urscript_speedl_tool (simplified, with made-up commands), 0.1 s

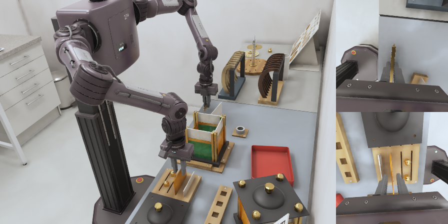R -42 786 851, 0 100 0, -91 0 41, 22. L 115 846 1398, 0 100 0, 91 1 -42, 8. Base. Camera 882, -6 53 85, 99 11 0

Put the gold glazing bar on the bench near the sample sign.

right: speedl(in_tool([0.002, -0.002, 0.014, 0.00, 0.00, 0.00]), a=5)
right: rq_move(204)
left: speedl(in_tool([-0.001, -0.002, 0.063, 0.01, -0.04, 0.00]), a=5)
left: rq_move(255)
set_base([0.000, 0.000, 0.00])
